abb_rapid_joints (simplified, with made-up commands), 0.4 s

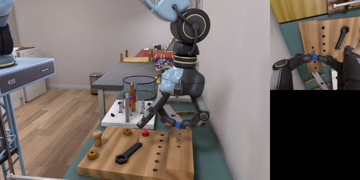R joints 33 47 34 95 -31 51 -155, 749 -115 126, -5 1 -100, -98 20 5, 12, tips 0 -21 157, 30 103 173, 0 15 160, -30 106 172. Torso joints 528. Camera 731 -689 406, -18 94 -29, 98 18 -1
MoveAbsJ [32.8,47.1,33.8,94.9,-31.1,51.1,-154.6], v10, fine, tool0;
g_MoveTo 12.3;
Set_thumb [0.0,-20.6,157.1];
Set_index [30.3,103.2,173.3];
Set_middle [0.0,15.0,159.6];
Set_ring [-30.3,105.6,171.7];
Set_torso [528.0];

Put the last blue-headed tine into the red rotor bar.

MoveAbsJ [31.7,40.0,37.0,104.5,-30.1,49.4,-152.6], v300, fine, tool0;
g_MoveTo 0.0;
Set_thumb [0.0,-16.8,155.8];
Set_index [30.3,108.0,169.9];
Set_middle [0.0,8.5,156.4];
Set_ring [-30.3,101.7,173.4];
